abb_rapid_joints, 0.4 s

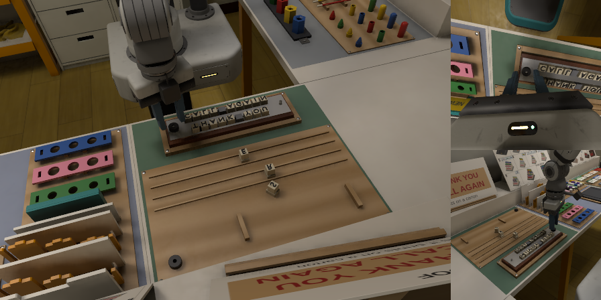R joints 2 9 140 0 31 163, 384 -10 855, 0 0 -100, -27 96 0, 32. Torso joints 415. Camera 922 -12 1349, -64 13 -75, 27 96 -6
MoveAbsJ [1.7,9.0,139.6,-0.4,31.5,163.1], vmax, fine, tool0;
g_MoveTo 31.7;
Set_torso [415.1];

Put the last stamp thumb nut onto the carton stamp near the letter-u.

MoveAbsJ [3.0,12.2,131.9,0.5,35.9,135.3], vmax, fine, tool0;
